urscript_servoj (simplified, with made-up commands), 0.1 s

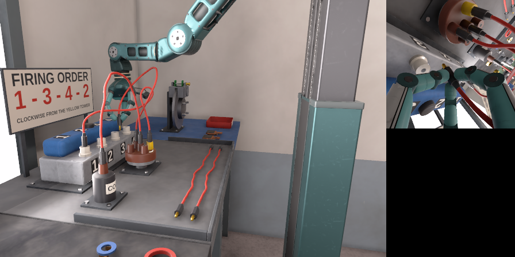R joints 15 36 54 -2 -93 -117, 519 -39 955, -17 62 -77, -12 76 64, 12, tips 0 -11 150, 13 8 151, -14 8 151. Torso joints 836. Base. Camera 98 814 1130, 19 -96 -22, -98 -19 2
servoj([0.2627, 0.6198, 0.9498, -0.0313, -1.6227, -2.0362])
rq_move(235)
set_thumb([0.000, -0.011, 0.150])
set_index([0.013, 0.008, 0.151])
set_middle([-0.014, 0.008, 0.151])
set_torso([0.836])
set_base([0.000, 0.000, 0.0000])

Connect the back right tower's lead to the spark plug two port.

servoj([0.2205, 0.6340, 0.9420, -0.0408, -1.6084, -2.0591])
rq_move(255)
set_thumb([0.000, -0.010, 0.149])
set_index([0.000, 0.005, 0.145])
set_middle([-0.001, 0.004, 0.144])
set_base([0.000, 0.000, 0.0002])
